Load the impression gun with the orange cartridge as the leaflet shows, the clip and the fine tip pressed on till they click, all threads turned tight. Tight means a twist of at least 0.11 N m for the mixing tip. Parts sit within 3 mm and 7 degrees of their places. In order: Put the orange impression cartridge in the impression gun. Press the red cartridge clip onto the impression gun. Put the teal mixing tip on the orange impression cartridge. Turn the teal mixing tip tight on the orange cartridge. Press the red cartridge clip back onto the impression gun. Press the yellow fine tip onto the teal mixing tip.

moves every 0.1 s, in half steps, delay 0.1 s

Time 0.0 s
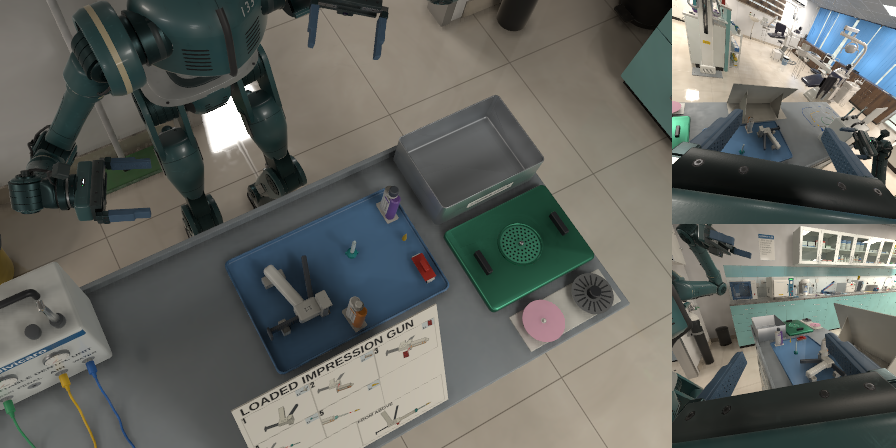C566 R429791398599507514515479403110e361840441 L518744445492529405401484504110e574777522

hold
B500502496
B500508485
B500515471
B500522457
B500528446
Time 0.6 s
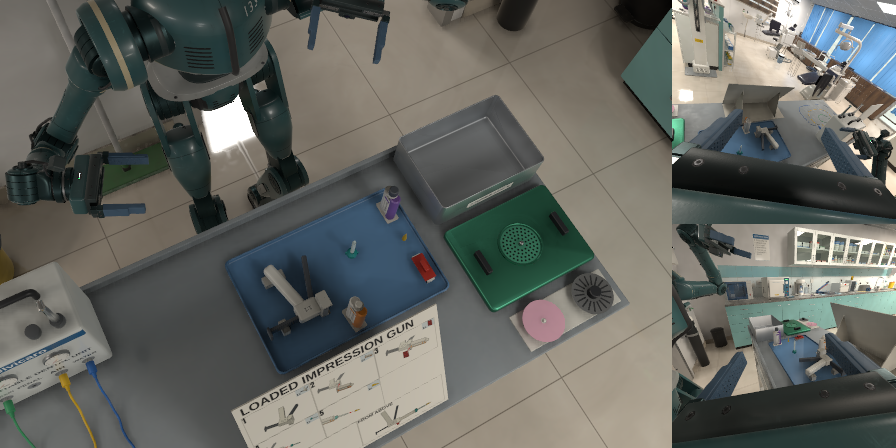C566 R426791401599507508509479403110e361840446 L518744443486529405402484509110e577777518

B501532439
B501533437
B501533438
B501530442
B501525451
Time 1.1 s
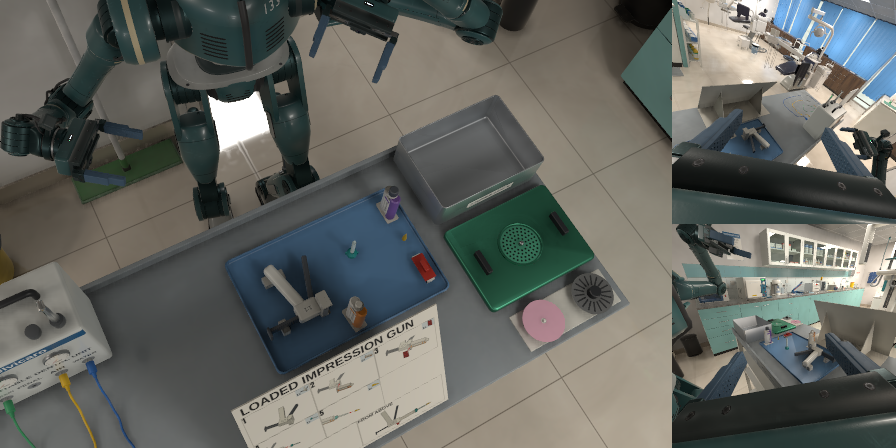C566 R418791415599507485487479403110e365840473 L518744436465529411406484531110e591777496

B500519463
B500512476
hold
hold
hold
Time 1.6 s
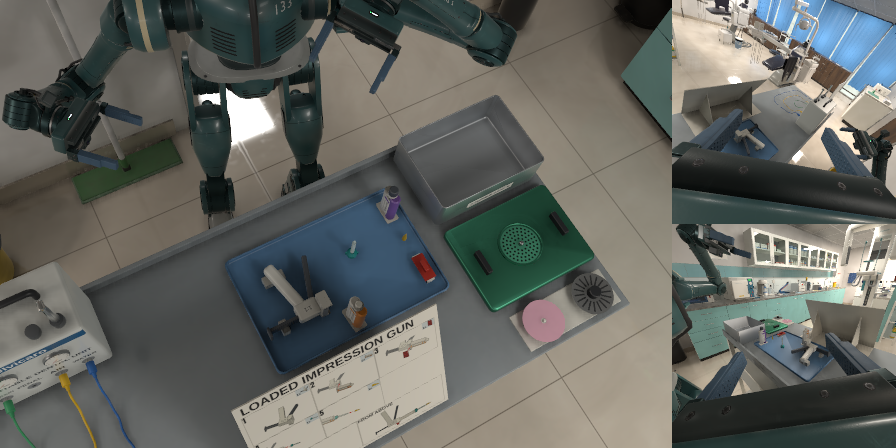C566 R416791421597507476478479405110e369840487 L517744432457529415410484540110e597777483

hold
hold
hold
R501502499500500500460 L501504496503498500460
R510508490504502504460 L510528470513490499460
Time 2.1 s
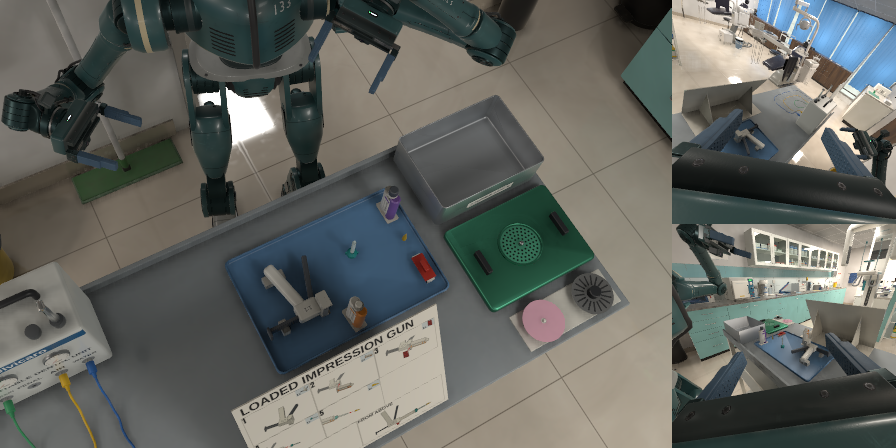C566 R416791421597507476478479405110e369840487 L517745432457530415410484540110e597777483

R523518481508504509460 L519552442524480499460
R542532465514506514460 L522564428531476498460
R559546452518510522460 L524564430531474498461
R570550446521512524462 L524558435527476496500
R576550446522514526500 L522554442523476498500
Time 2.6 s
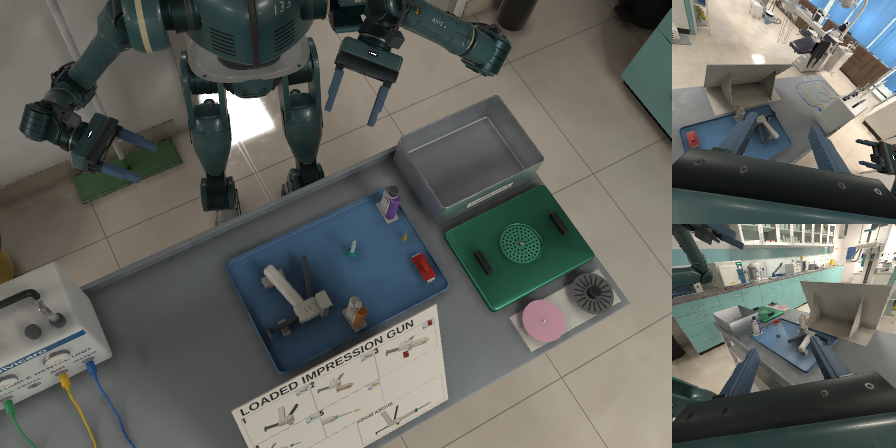C566 R426799413593523473475487404066e366838484 L522759417474550418404478518067e594778477

R577548445522516526500 L521550447521478499500
R580546445522516526500e497472419 L518546449520478498500
R582546446521516524500e519478410 L518542452520478498500
R583544448521518524500e537484406 L516542454517480497500
R583542451521520524500e557490406 L518542455517480497500
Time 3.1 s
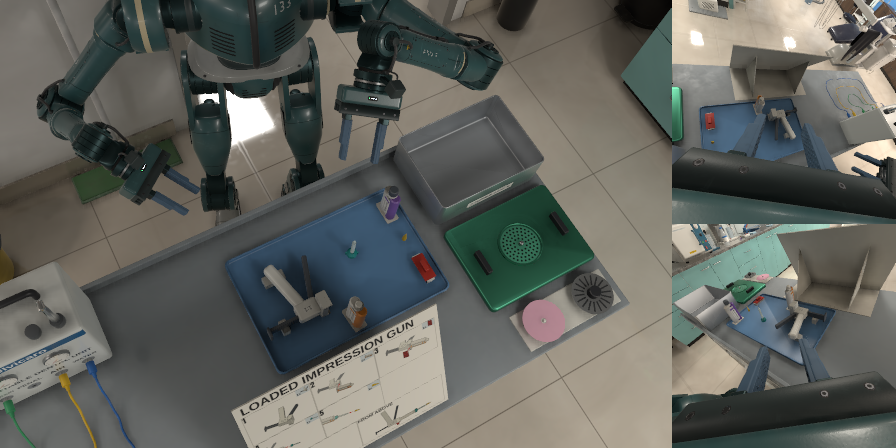C566 R448812398581550468464499407042e364830465 L527772403491566425402479494050e589779469

R584540452518520524500e574494409 L518542455517480497500
R584542452518520524500e585494415 L516540454516480496500
R586542453518522524500e595490422 L516540454516478496500
R584542455518522524500e600488431 L516542454516476496500
R584544458518522524500 L518544452514476495500
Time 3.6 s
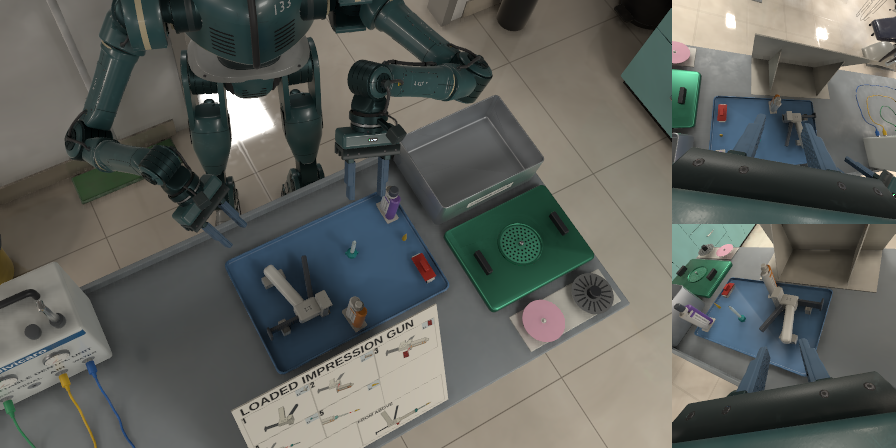C566 R470824386561572466447505415042e384828442 L532783391506577436405485472050e583780461

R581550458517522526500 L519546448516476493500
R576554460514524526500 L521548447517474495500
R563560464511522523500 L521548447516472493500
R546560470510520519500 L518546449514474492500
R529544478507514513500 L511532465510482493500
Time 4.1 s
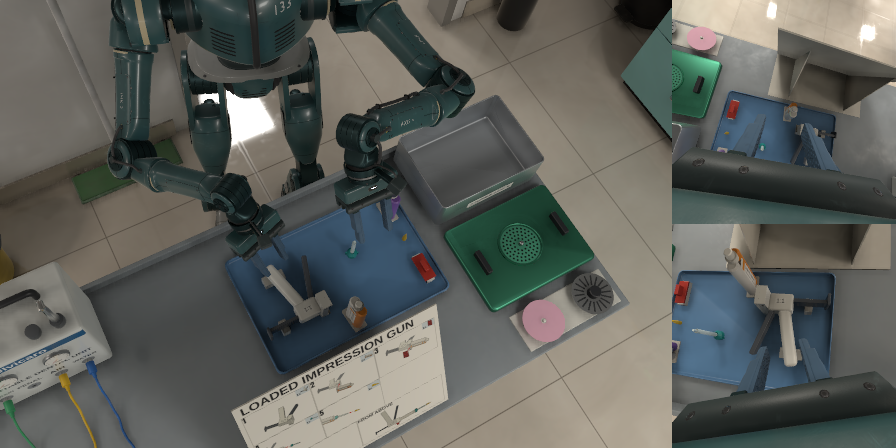C566 R488837377538586467432502427042e410822430 L537795378523584451413495451050e573780453

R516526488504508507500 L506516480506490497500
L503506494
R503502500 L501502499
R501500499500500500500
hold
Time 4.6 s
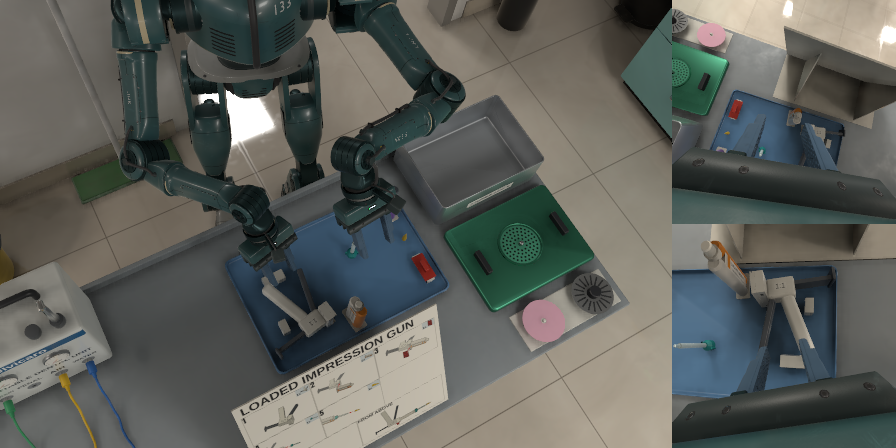C566 R492843374530590468427500432042e417821429 L539800373529586458418500443050e568780449

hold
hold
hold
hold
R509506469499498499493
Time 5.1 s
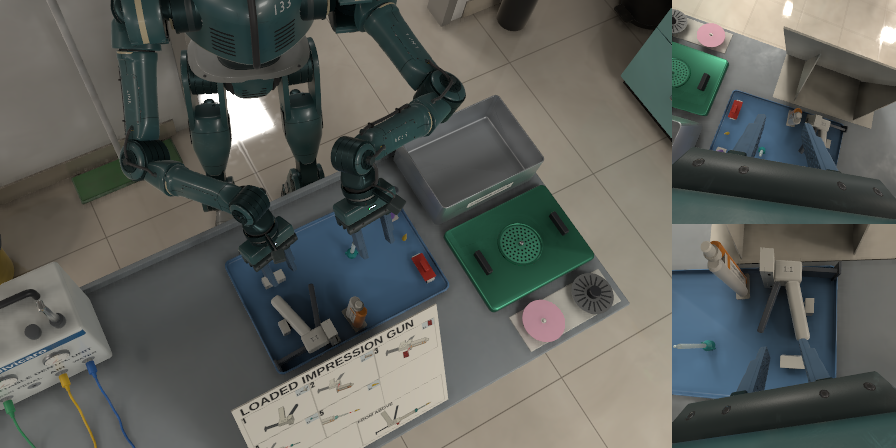C566 R492843373530590468427500432042e417821429 L539800373529586458418500443050e568780449

R518512435497496494500
R523512420496494493500
R521508424496494493500
R514504445496496496500
R508502468496498496500
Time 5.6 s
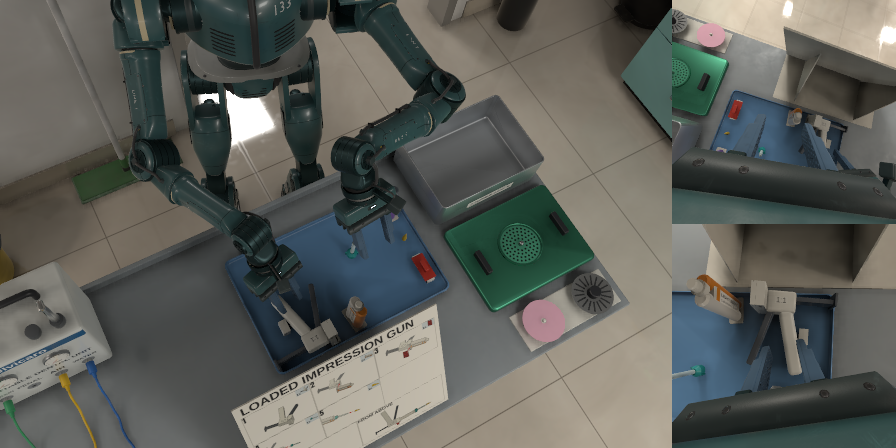C566 R497846357536588467430502429035e423815426 L539800373529586458418500443050e568780449

R503500486
hold
hold
hold
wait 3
R504522487510504493500
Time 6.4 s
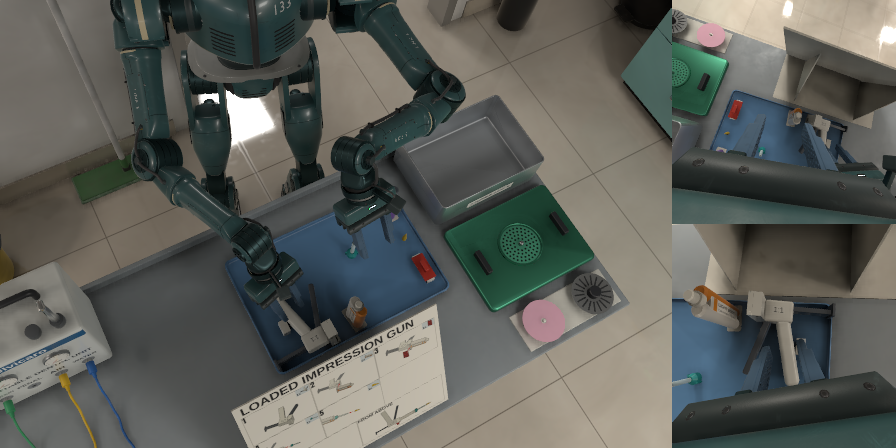C566 R498846355537587466430502428035e425813425 L539800373529586458418500443050e568780449

R509544475520508486500
R513546476514506489500
R516536485
R514524492
R507512496500502500500
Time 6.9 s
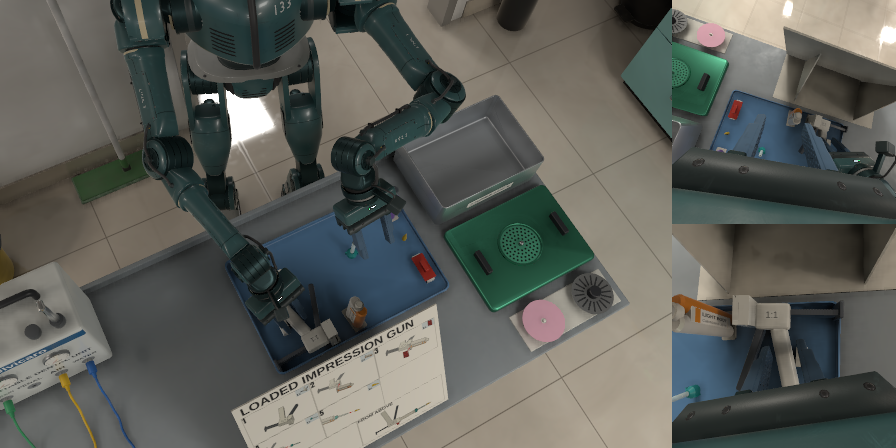C566 R500855351542587473428513432035e432810425 L539800373529586458418500443050e568780449

R503504497
hold
hold
hold
hold
R501502499
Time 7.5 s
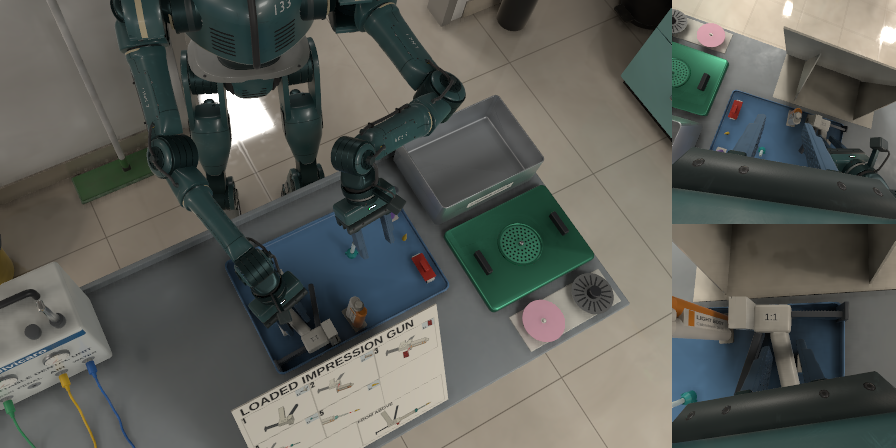C566 R501857350541587473427513432035e434809425 L539800373529586458418500443050e568780449

R504506496499498499500
R509512494
R510518493
R513520493
R510520493499500501500
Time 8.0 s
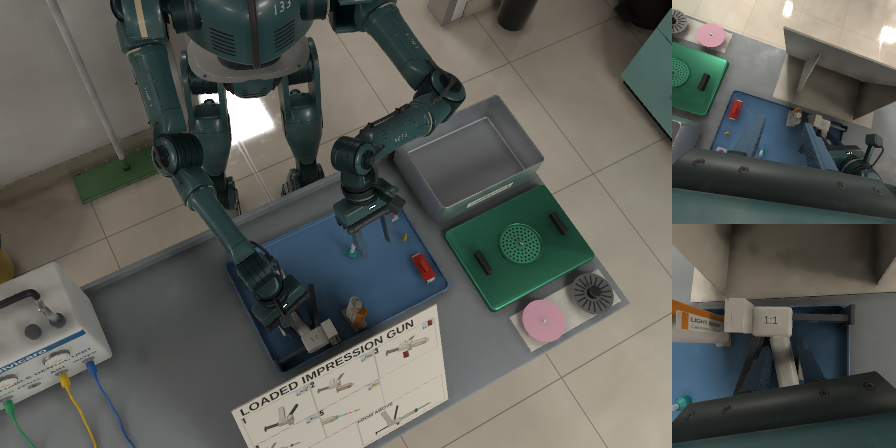C566 R503860349542586472428513432035e437808425 L539800373529586458418500443050e568780449

R507514496
R504510499500500500496
R504504499
R504502501
hold
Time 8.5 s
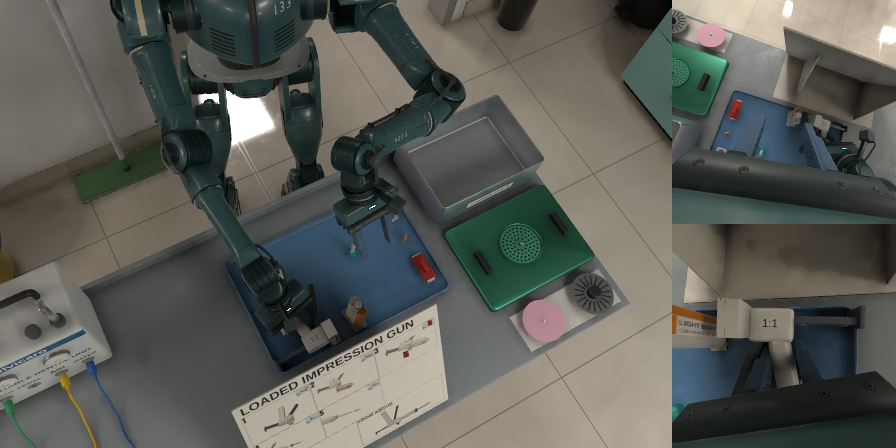C566 R505863348542586472428513432031e442804426 L539800373529586458418500443050e568780449

hold
R500500500
R500500500500500500469
hold
hold
hold
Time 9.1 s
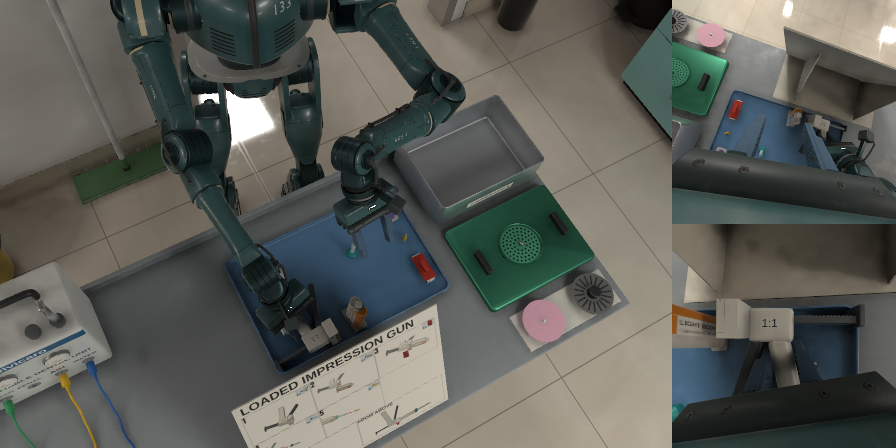C566 R505863348542587472428513432028e442804426 L539800373529586458418500443050e568780449

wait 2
R500498500500500500510
R500498500500500500504
R499498501
R499496504
R497496506
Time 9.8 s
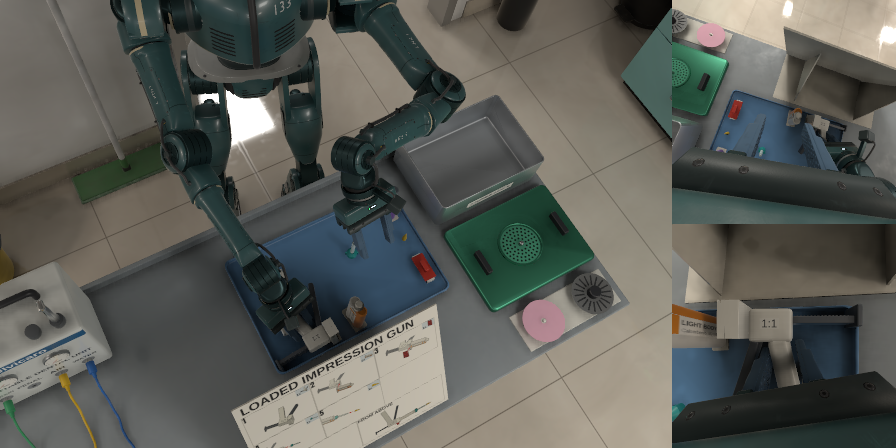C566 R505862348542587472428513432032e441805426 L539800373529586458418500443050e568780449

R497498503
hold
hold
R500500500500500500468
hold
hold
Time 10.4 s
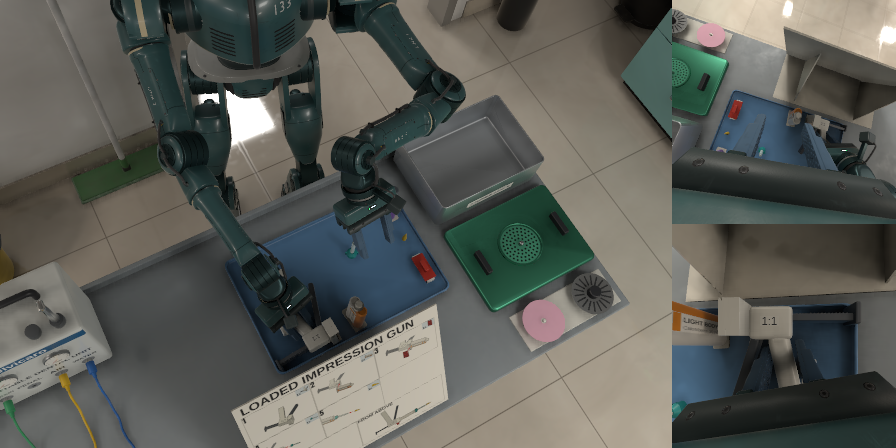C566 R505862349542587472428513432029e439806426 L539800373529586458418500443050e568780449

hold
hold
hold
R500470500
R499442501500500500500 L499504499
R493430504499500493500e468512495 L492524494
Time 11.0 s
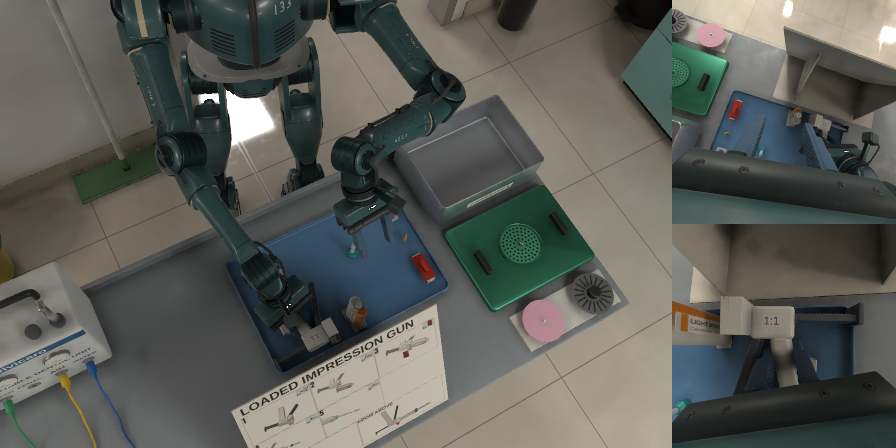C566 R505858349542587472428513432025e438806425 L539800373529586458418500443050e568780449

R483442508499502487500 L483552488
R474462508499502487500 L475574483
R472482508499502490500 L472584480
R473498509500502492500 L474590478497500500500
R476504507500502492500 L474590478
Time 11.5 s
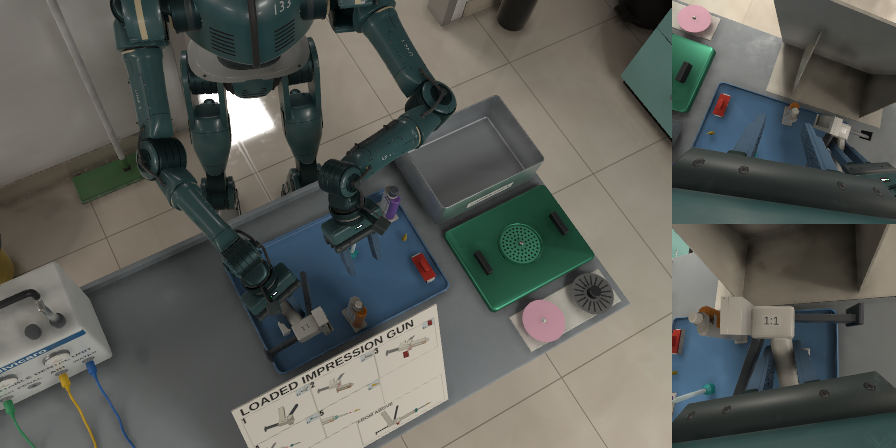C566 R499847351548582470428518433025e427812425 L533817369530586458418501443050e565786448

R479504504500500492500 L478582480
R483506503499500493500 L482572481
R490504501 L490548487
R496502501500500497500 L494526491
L497512497
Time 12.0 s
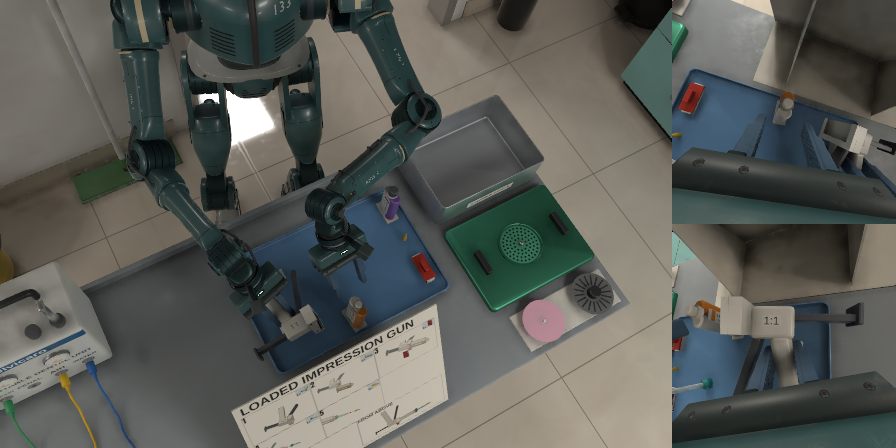C566 R495849352553579470429522433025e421818427 L529835364530585457418500443050e559795446

hold
hold
R500500500
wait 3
L512528483
L523558466
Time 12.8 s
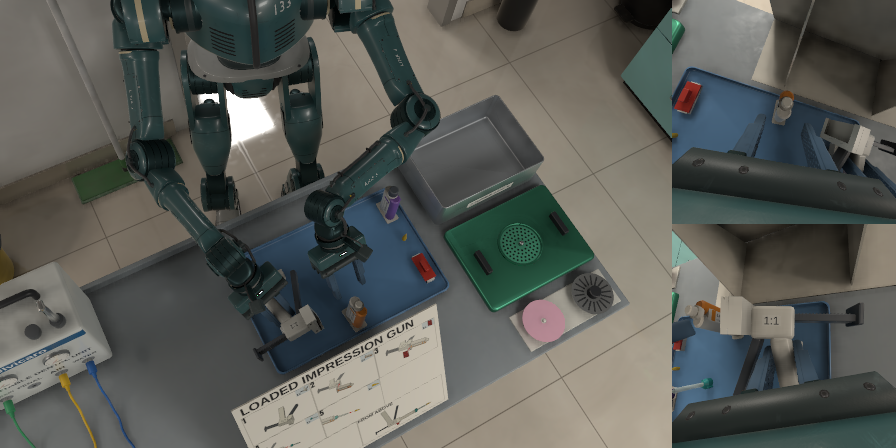C566 R494849352553579470429522433025e421818427 L529836364530585457418500443050e559796446

L526576461
L525570462500498500500
L520558469
L515542478
L509526489
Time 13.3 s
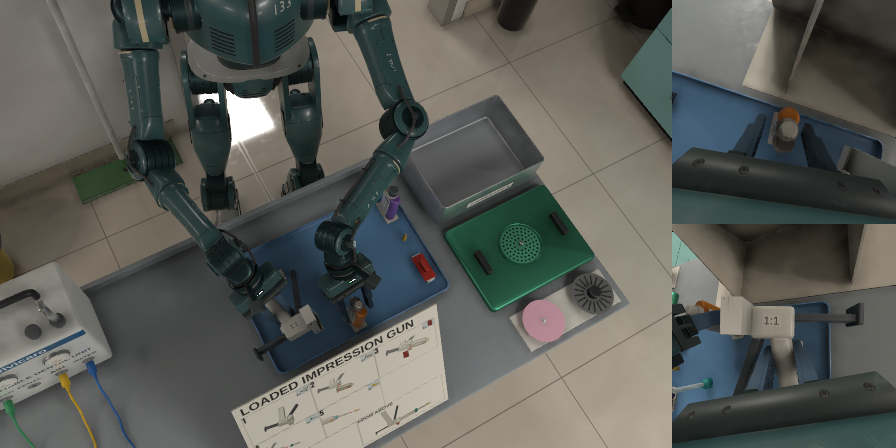C566 R494849352553579470429522433025e421818427 L535851356530586458418501442050e553801445

L503512494
hold
L499500499
L500500500500500500460
L500500500500500500460
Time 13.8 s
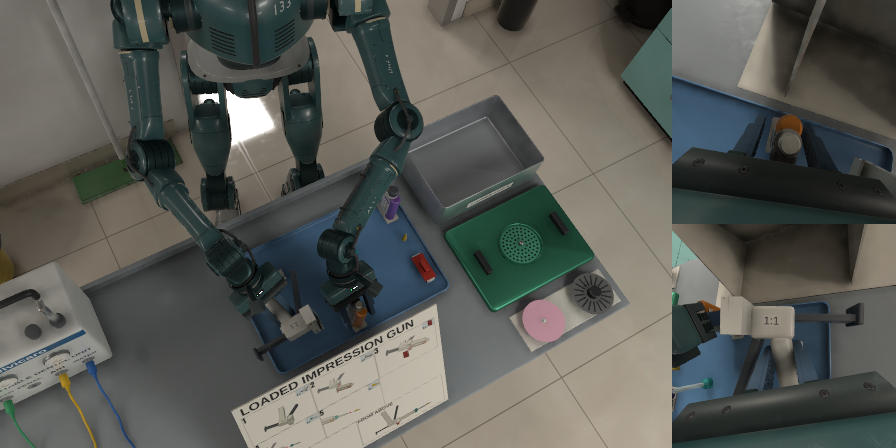C566 R494849352553579470429522433025e421818427 L536856354530585458418501442050e551802445

L500500500500500500460
L500498500500500500461
hold
hold
hold
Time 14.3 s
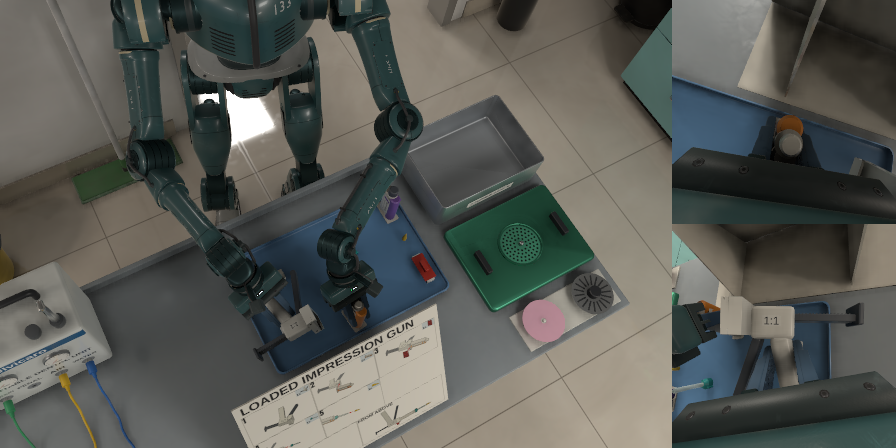C566 R494849352553579470429522433025e421818427 L536856354530585458418501442024e551802445

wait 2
L500482500499498504500
L500464500497494508500
R501496501499500496500 L499452501493480521500
R504496504500500492500 L497450503491466534500
R504496507500502489500 L497450503491460542500
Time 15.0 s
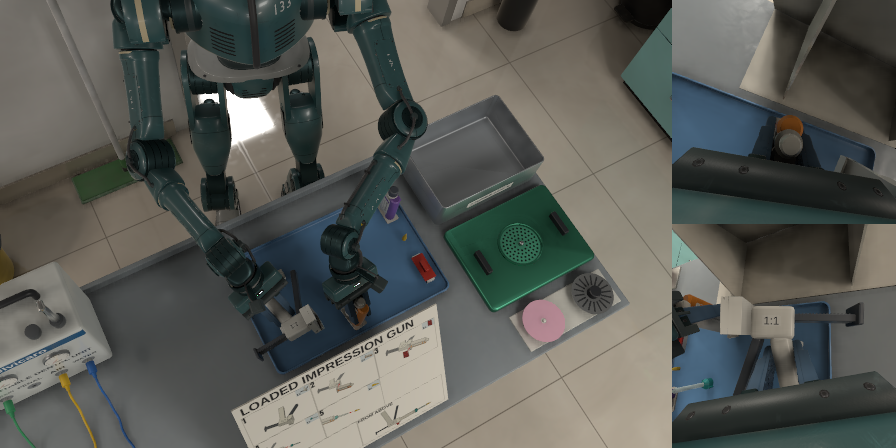C566 R495848352554578470429523433025e420818427 L536850354527586457423493437024e553800445

R507494510499502487500 L497450503492460544500
R510494510497500486500 L497450500494458542500
R513494513499500484500 L494448500494458542500
R513492513500500483500 L493448496496458542500
R512490516500500480500 L493450496499458542500
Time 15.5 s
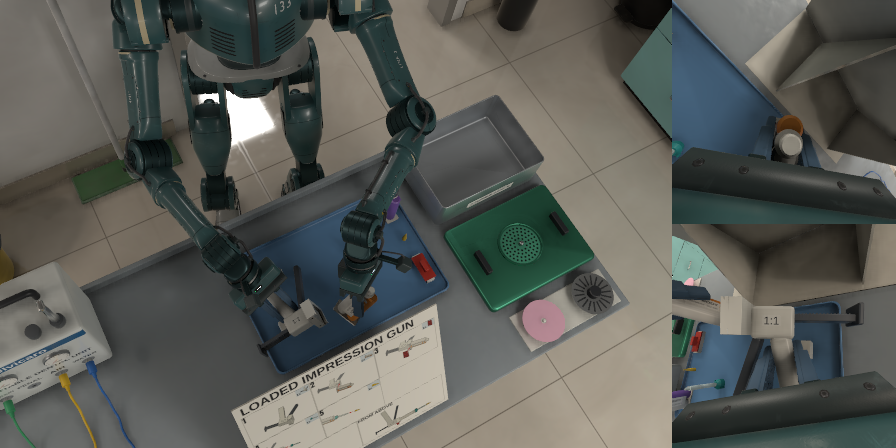C566 R497847354563571468432531434025e418823430 L535836354508590457461463416024e557799447

R515488519498500477500 L489450491502458542500
R517488520499500476500 L485452487504458541500
R519486523499500473500 L478456483506460541500
R518486522500500472500e504532530 L476466484508462540500
R512490516499498479500 L477482500505472528500
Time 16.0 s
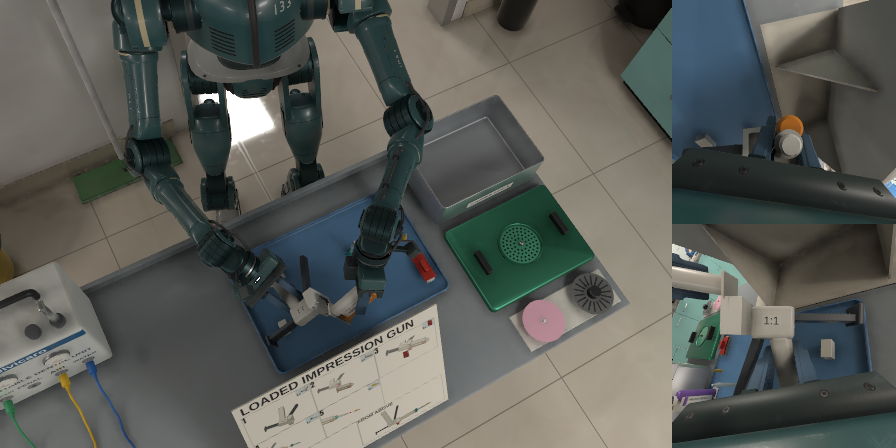C566 R501844359576556468439544434025e416829436 L531824351490590459512460409024e554794444

R507494507499498487500 L481500515503484514500
R503496503500500494500 L491506517501492507500
L494504511
hold
hold
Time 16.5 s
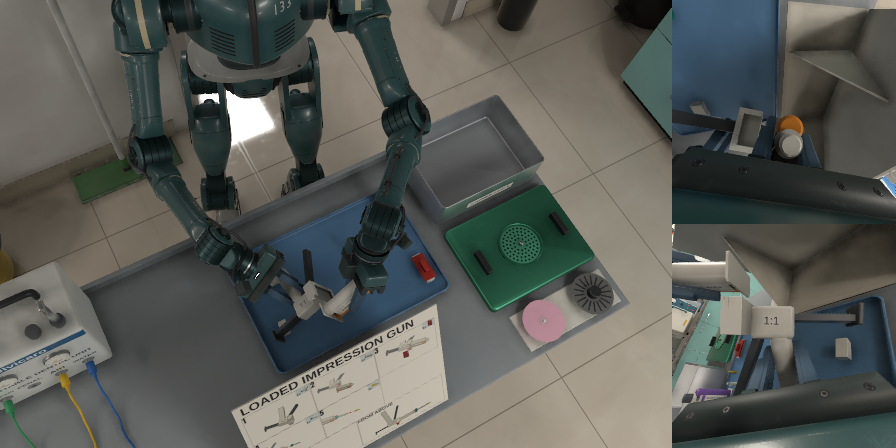C566 R503843361582548468445550433025e417833439 L527822353483590459531465412024e554796444

L500500500500500500500
hold
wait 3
L501506507490508496500e524512513
L503512514482514490500
L500512517483514491500
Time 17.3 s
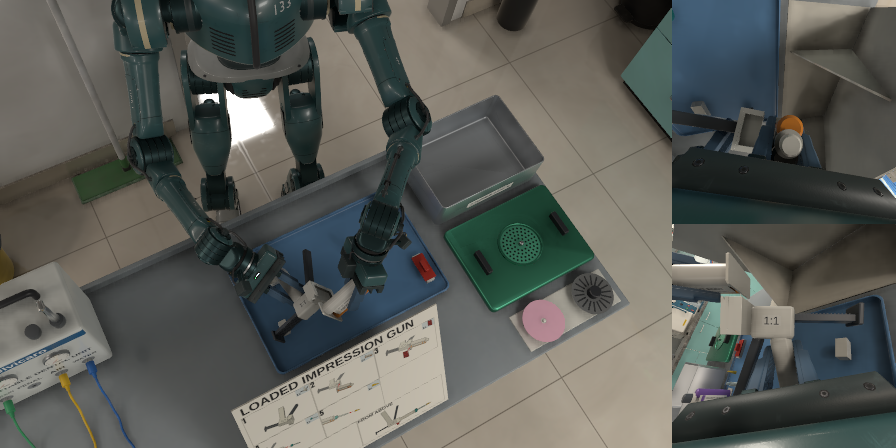C566 R503843361582548468445550434025e417833439 L527823353483589457529463412024e556797445

L494506514489510494500
R500500500 L490504507
L492504500
L490498498504498501500
R501498501500500497500 L489492503507494504500
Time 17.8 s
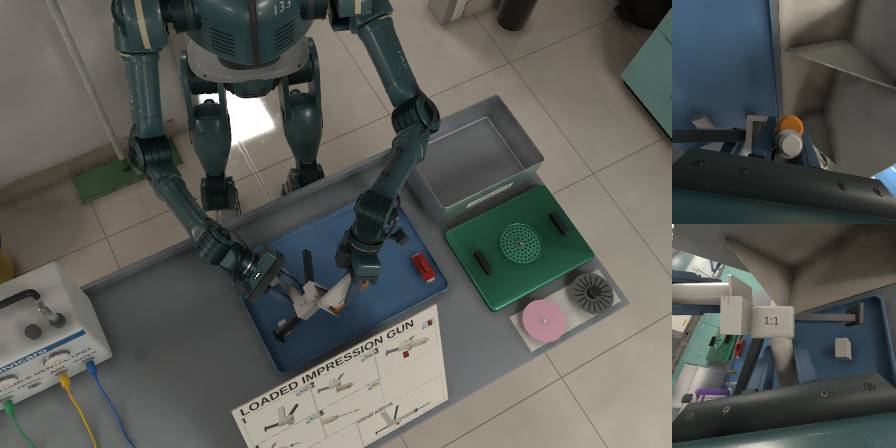C566 R503843361582548468445550434025e417833439 L526825356484585450521454414024e560802449

L490496507513488510500
L494504511517482514500
L495508515514488512500
L494508520507496504500
L493510524
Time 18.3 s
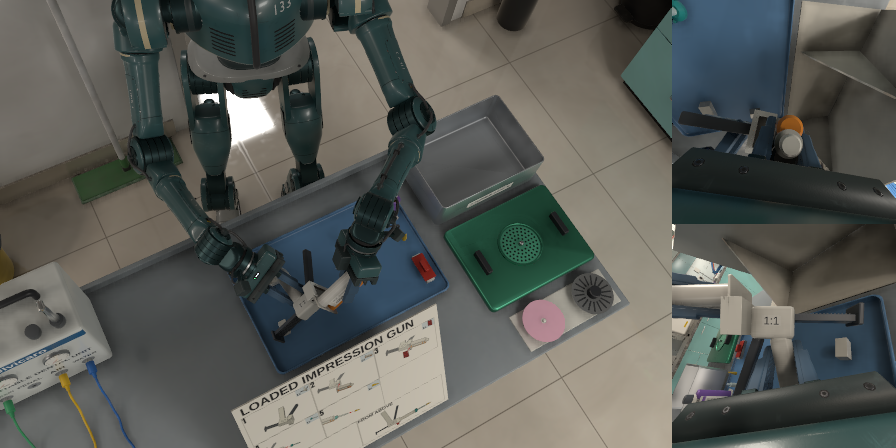C566 R503843361582547468445551434025e417833439 L525825358483589458533465412024e558801447

L492510527
L494508523
L494506514
L497502506
hold
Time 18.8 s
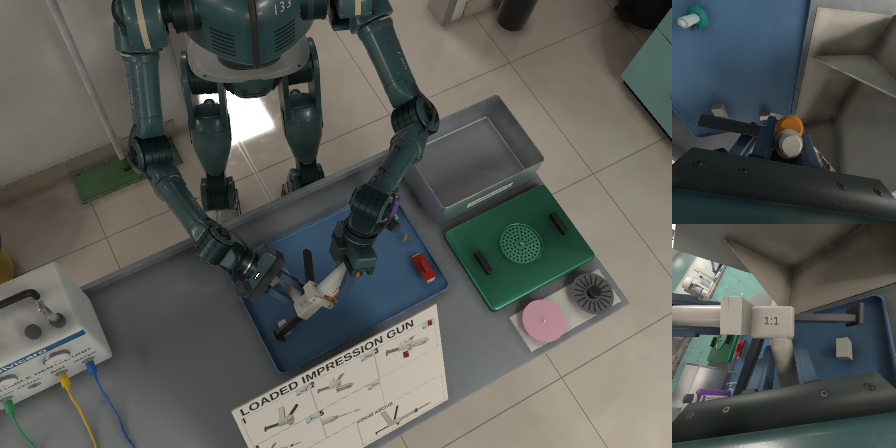C566 R503843361582547468445551434025e417833439 L523827363483589459533466412024e560804450

R500498500500500500500
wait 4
L499502501500500500526
hold
R500500500 L500500500
hold
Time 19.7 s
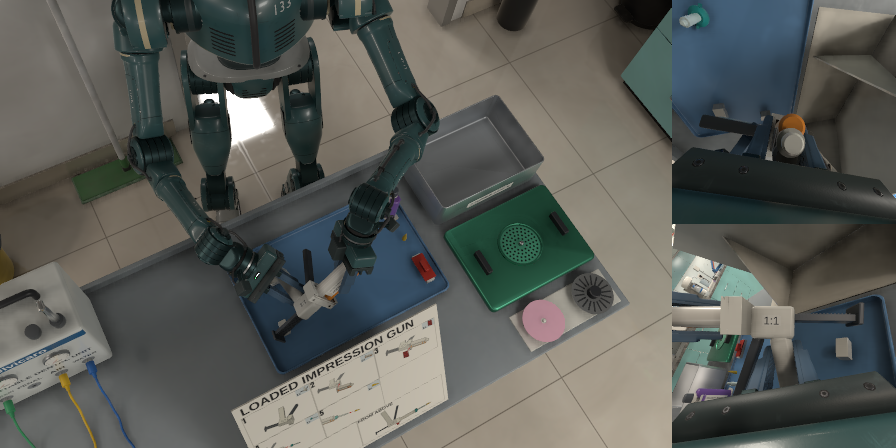C566 R503843361582547468445551434025e417833439 L523828364482589459533466412036e561805450

hold
hold
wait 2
L508466517
L515432533
L519416540499502499500
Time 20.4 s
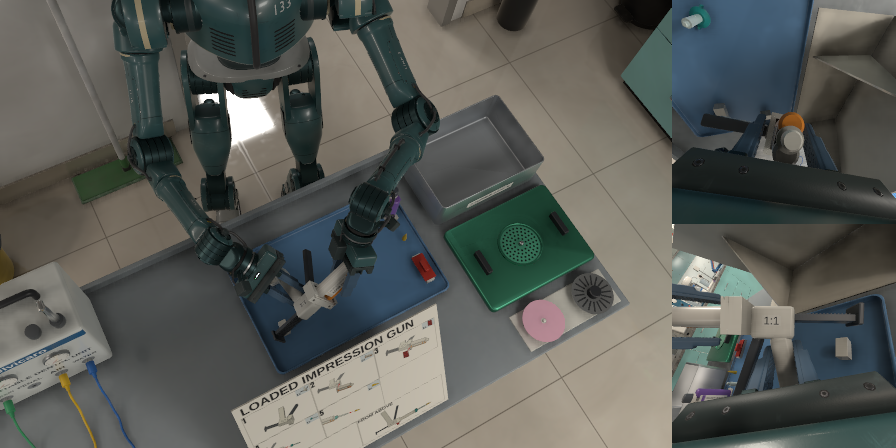C566 R503843361582547468445551434025e417833439 L523825365482589459533466412050e561804451

R500498500497498500500 L522426540500508494480
R500496503487490501500 L543460542499524482500
R500492506479484504500 L567500544498540466500
R500490506479482504500 L579536541498548460500
R500490506480482502500 L579554535501552460500
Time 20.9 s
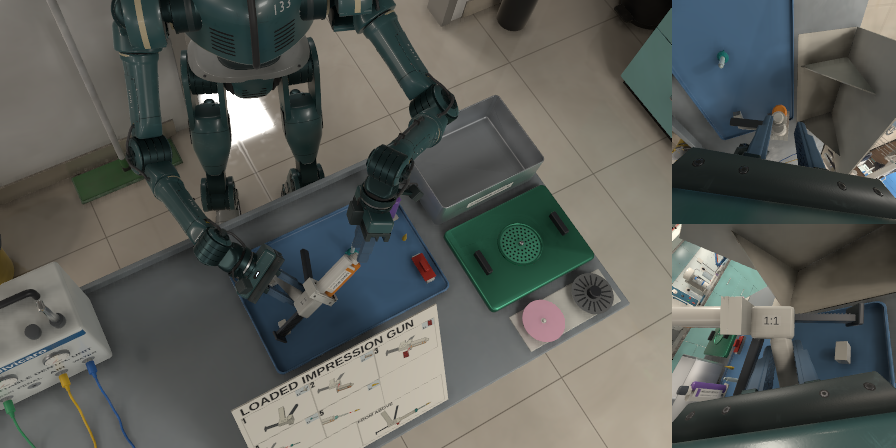C566 R503843362583546470449544426025e416833439 L533812376488591460513461409030e571799455

R500492506480484502500 L579564530501552460500
R500490506480486502500 L576568527504552460500
R500490506480486502500 L575570525505554462500
R498492507482486501500 L573570524506554463500
R498492507482486501500 L572572522508554462500
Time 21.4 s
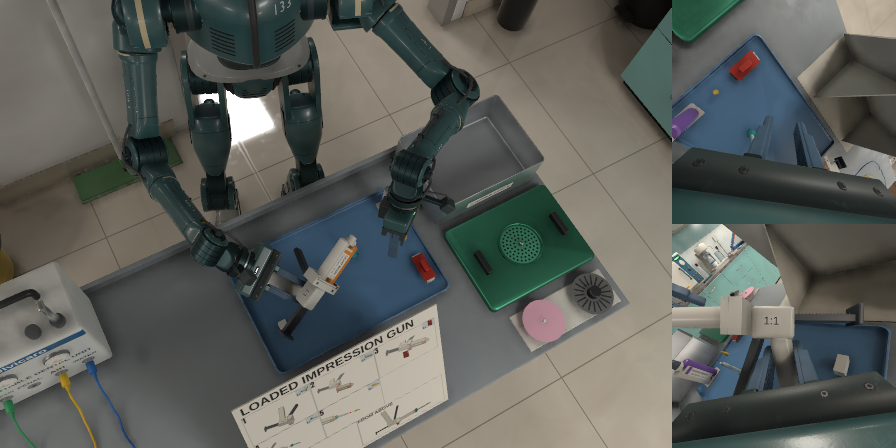C566 R503840363586544474460527413025e414832438 L554828384502593464456468416030e583801468

R500492506482486501500 L569572520509552463500
R499492504482486501500 L561568514509548466500
R499494504483486503500 L549560508509542472500
R499496501487490501500 L532542505509528480500
R500498500494496500500 L518524505506516489500
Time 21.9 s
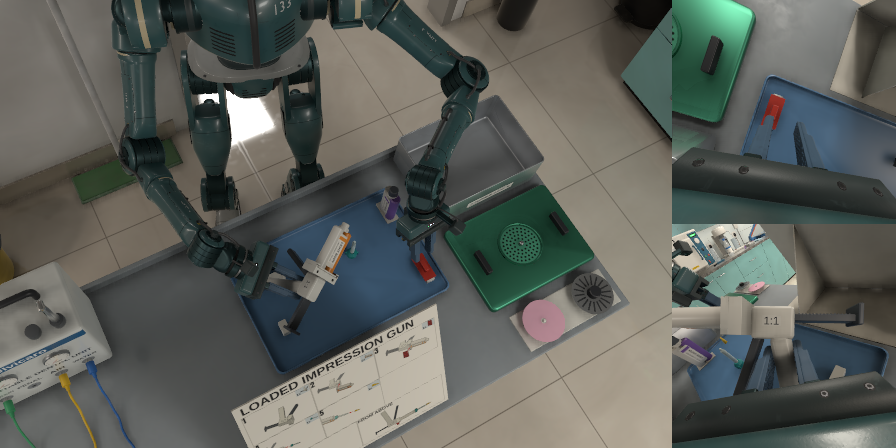C566 R503839365589541478472511405025e412831437 L571846389515593468417494445030e589802476

hold
R500498503500500500500
hold
L500500500
hold
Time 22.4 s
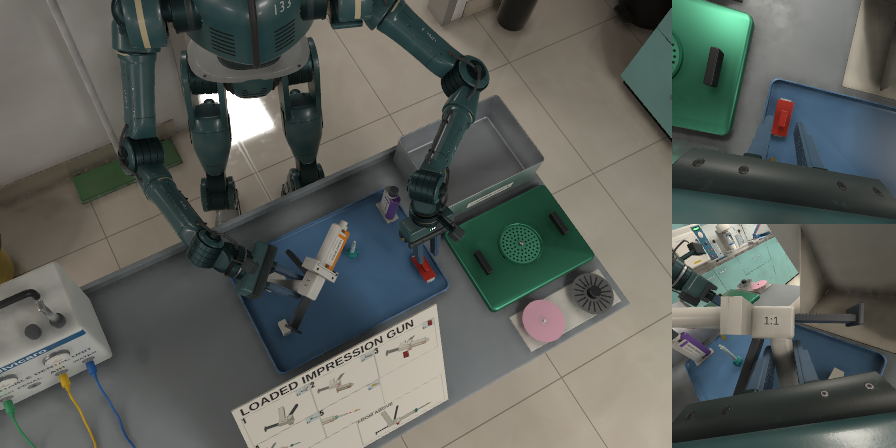C566 R503839365589541479474508404025e412831437 L573850389518593469413500451030e589802477

R500498500
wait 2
L504528490
L509556480
L509558480500502500500
L507538487
L504520493
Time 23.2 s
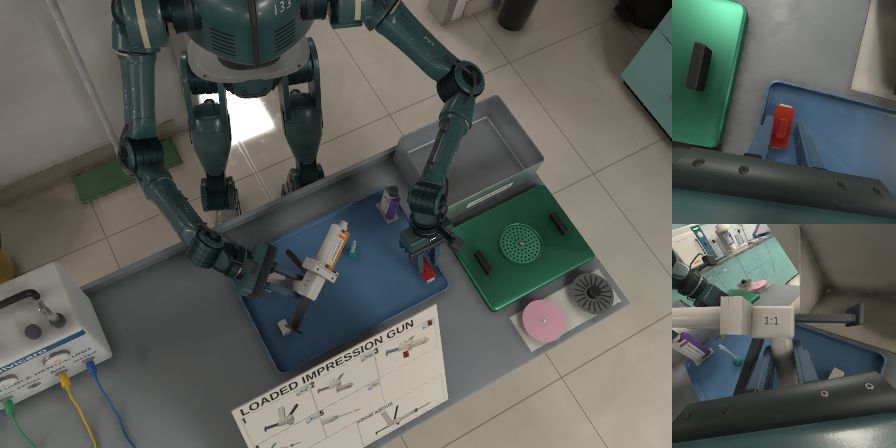C566 R503839365589541479474508404025e412831437 L575858386517594469413500451030e587805475

L501510496
hold
hold
L499500501500500500470
hold
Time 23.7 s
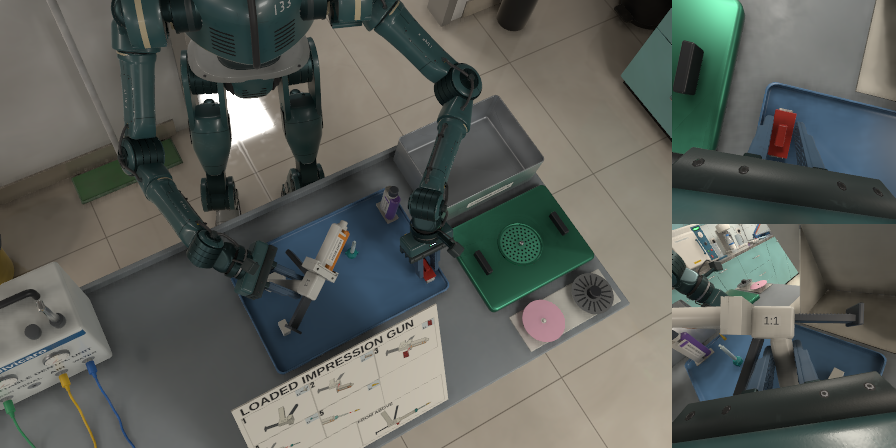C566 R503838365589541479474508404025e412831437 L575861385517593469413500451030e586806474

hold
L504502501
hold
hold
hold
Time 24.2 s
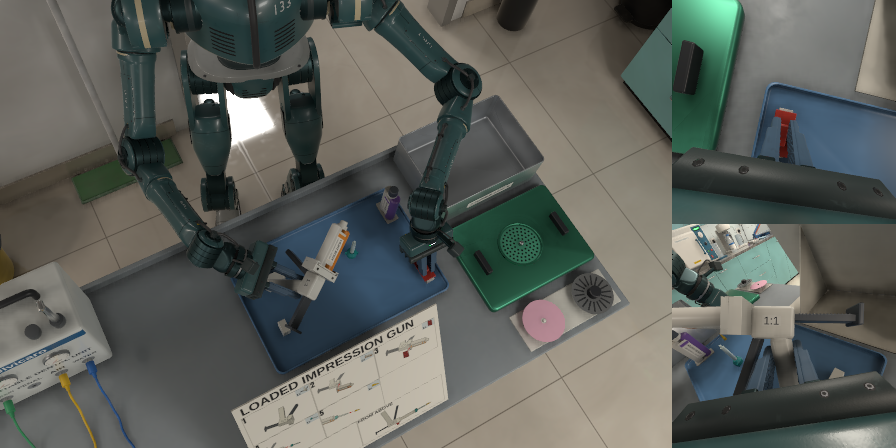C566 R503838365589541479474508404025e412831437 L575861385517593469413500451011e586806475

hold
L501484501
R501498501497498500500 L496464501500496503500
R501498507489494500500 L467444504500484517500
R501496513480488500500 L438438507502472531500
R503496517475486500500 L416438508504466538500
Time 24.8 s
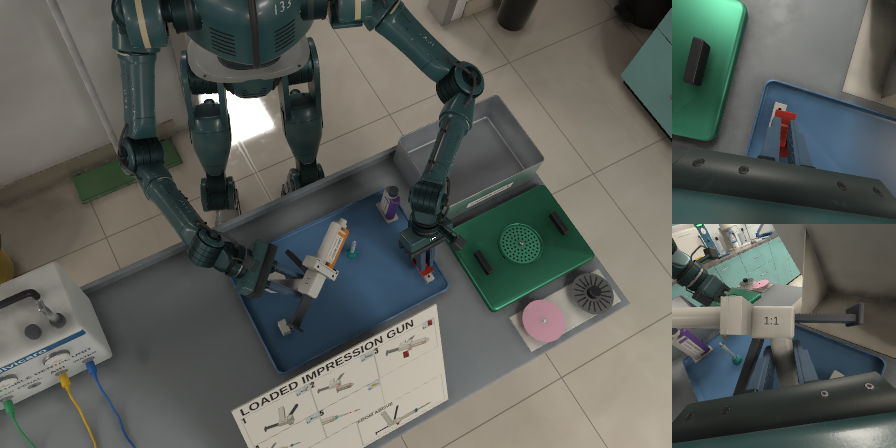C566 R503838366589540479477502403025e412831437 L571853386512595470417493444011e586804474

R505494517475486500500 L408442505505464540500
R505494520475488500500 L408442505509464538500
R505494520475488500500 L407440504511464537500
R504498518477488500500 L408438503511464537500
R504496516477488500500 L411436503514464537500
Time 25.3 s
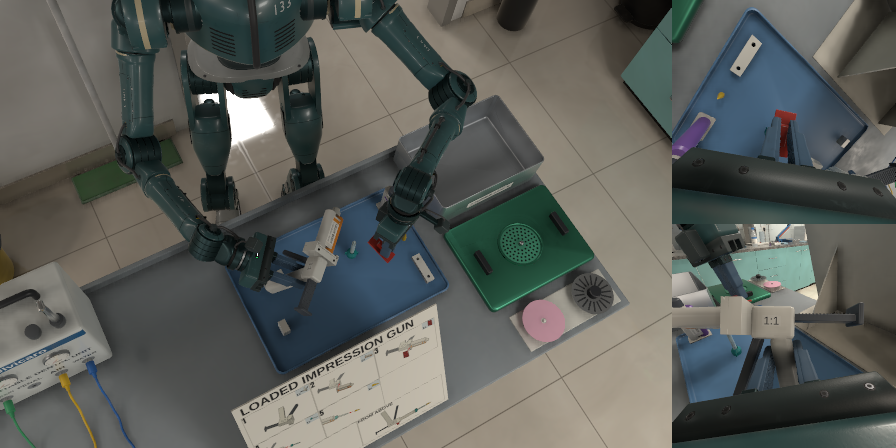C566 R504837371592535481489478403025e410833439 L546837387488596476447473420011e582804468

R504494516477488500500e501510510 L414434500518466536500
R504494516477490500500 L418440499519468534500e467488463
R503498511483492500500 L434466497514476526500
R501498507490496498500 L452494496508486514500
R500498503496498499500 L470508498504492507500
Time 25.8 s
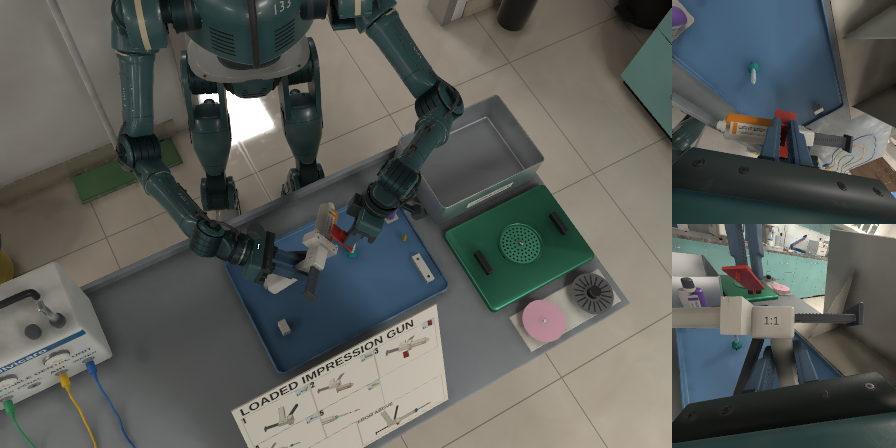C566 R505836374593532483498460408025e409835442 L526823386467593482479474406011e574802459

L484506498
L494502500
R500500500500500500500
hold
hold
